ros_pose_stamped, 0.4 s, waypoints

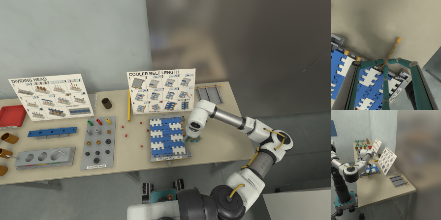R 383 -190 37, 0 2 -100, -100 0 0, 14, tips 0 -13 200, 11 7 199, -11 6 200. Base. Head -6 60. Camera 69 -15 993, 49 -5 -87, -10 -99 0
pose: {position: {x: 0.3833, y: -0.1900, z: 0.0368}, orientation: {x: -0.706, y: 0.708, z: 0.005, w: 0.007}}
gripper: {position: 0.0138}
thumb: {thumb_x: 0.0000, thumb_y: -0.0135, thumb_z: 0.1998}
index: {index_x: 0.0113, index_y: 0.0071, index_z: 0.1992}
middle: {middle_x: -0.0115, middle_y: 0.0065, middle_z: 0.1998}
base: {forward: 0.0000, left: 0.0000, turn_left: 0.000}
head: {pan: -0.100, tilt: 1.050}

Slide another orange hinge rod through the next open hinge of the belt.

pose: {position: {x: 0.3793, y: -0.2298, z: 0.0568}, orientation: {x: -0.769, y: 0.640, z: 0.001, w: 0.005}}
gripper: {position: 0.0027}
thumb: {thumb_x: 0.0000, thumb_y: -0.0065, thumb_z: 0.1975}
index: {index_x: 0.0046, index_y: 0.0033, index_z: 0.1971}
middle: {middle_x: -0.0037, middle_y: 0.0026, middle_z: 0.1969}
base: {forward: 0.0000, left: 0.0001, turn_left: 0.000}
head: {pan: -0.097, tilt: 1.050}
